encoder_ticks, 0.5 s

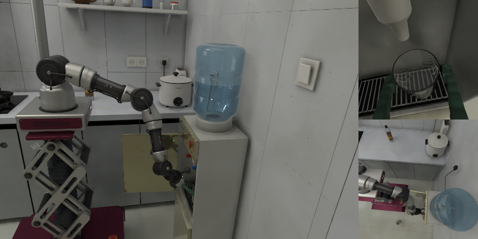R joints 7 103 -26 67 -24 -45 36, 699 -201 603, 75 0 -66, 0 -100 0, 96. Torso joints 287. Camera 329 -1210 1427, 22 91 -36, 97 -22 5
2124,3216,1755,2807,1780,1530,2459,96,287

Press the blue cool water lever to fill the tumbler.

2105,3122,1750,3026,1788,1410,2411,96,287
